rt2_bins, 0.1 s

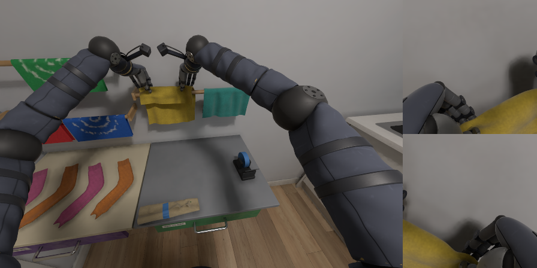R 735 87 1187, 18 25 -95, 97 14 22, 2, tips 16 40 123, 21 57 126, 4 57 126, -12 57 120, -27 53 109. L 715 226 1186, 24 -19 -95, -97 -14 -22, 2, tips 16 -40 123, 20 -57 125, 4 -57 124, -12 -57 121, -28 -55 109. Base. Head 0 39. Camera 136 0 1403, 78 0 -63, 0 -100 0

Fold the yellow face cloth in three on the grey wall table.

0 128 128 131 130 125 127 255 128 128 128 128 128 128 128 128 128 128 128 128 128 128 128 127 127 131 128 126 128 255 128 128 128 128 129 128 128 128 128 128 128 128 128 129 128 128 128 128 128 128
